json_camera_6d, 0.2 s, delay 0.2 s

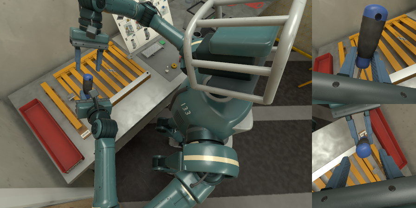R -240 -131 554, -26 84 47, -79 10 -60, 56. L -267 -40 604, -54 -56 63, 79 -9 60, 27. Base. Camera 743, 4 -47 -88
{"right": {"position": [-0.240, -0.131, 0.554], "rotation": [0.551, 0.529, -0.646, -0.794, 0.095, -0.600], "gripper": 0.056}, "left": {"position": [-0.267, -0.040, 0.604], "rotation": [0.280, -0.827, -0.488, 0.795, -0.086, 0.601], "gripper": 0.027}, "base": [0.000, 0.000, 0.000]}

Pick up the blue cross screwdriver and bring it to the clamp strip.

{"right": {"position": [-0.247, -0.110, 0.566], "rotation": [0.550, 0.530, -0.645, -0.794, 0.092, -0.601], "gripper": 0.056}, "left": {"position": [-0.267, -0.040, 0.604], "rotation": [0.280, -0.828, -0.486, 0.795, -0.084, 0.601], "gripper": 0.000}, "base": [0.000, 0.000, 0.000]}
